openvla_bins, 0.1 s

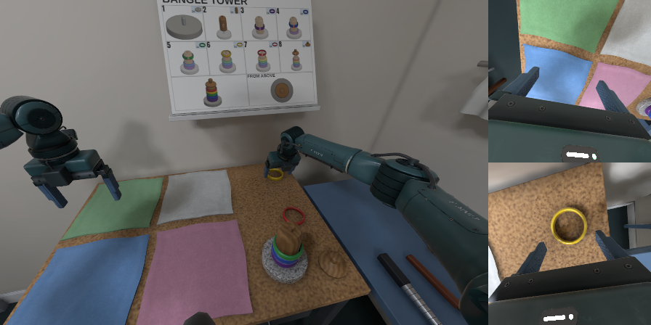R 138 43 755, -8 59 80, 98 -11 18, 94. L -376 87 445, 0 82 57, 98 -12 17, 110. Base. Head -12 35. Camera 1307, 0 -82 -57

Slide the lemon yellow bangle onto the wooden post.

127 126 132 128 128 128 218 128 128 128 128 128 128 255 128 128 128 128 128
